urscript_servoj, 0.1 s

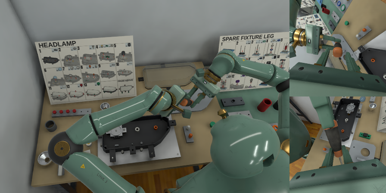R joints 109 46 -76 110 -83 86 114, 469 -74 157, -17 62 -77, 96 27 1, 26. L joints 128 38 -86 124 -96 59 -89, 453 -14 213, 20 -69 -70, -18 67 -72, 50. Torso joints 172. Base. Camera 89 314 902, 52 -24 -82, -37 -93 4
servoj([1.9077, 0.7961, -1.3310, 1.9240, -1.4454, 1.5054, 1.9919]) # right
rq_move(194) # right
servoj([2.2266, 0.6716, -1.4953, 2.1647, -1.6678, 1.0331, -1.5526]) # left
rq_move(139) # left
set_torso([0.172])
set_base([0.000, 0.000, 0.0000])

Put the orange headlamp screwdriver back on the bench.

servoj([1.9085, 0.7950, -1.3315, 1.9229, -1.4459, 1.5062, 1.9921]) # right
rq_move(216) # right
servoj([2.2392, 0.8063, -1.4764, 2.1883, -1.5763, 1.1236, -1.7074]) # left
